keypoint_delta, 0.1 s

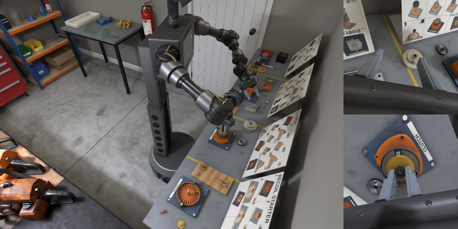R 274 1008 850, 1 100 0, -56 0 83, 18. L 506 927 1066, 37 57 -73, -90 0 -44, 66. Base. Camera 1100, -4 71 71, 100 6 0

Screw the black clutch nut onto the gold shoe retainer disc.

R500502498481500512521500488 L501500500 B500500500
